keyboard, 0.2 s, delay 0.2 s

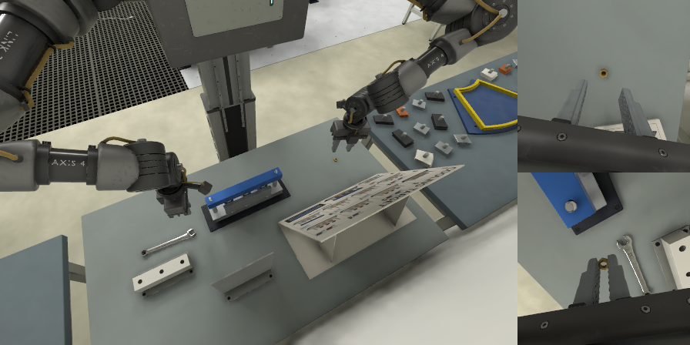R -219 630 272, 0 100 0, 18 0 -98, 12. L 290 663 518, 0 100 0, 100 0 5, 42. Base. Camera 741, -1 85 53, 100 1 0

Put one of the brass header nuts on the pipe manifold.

R> d19 r14 q20 x11
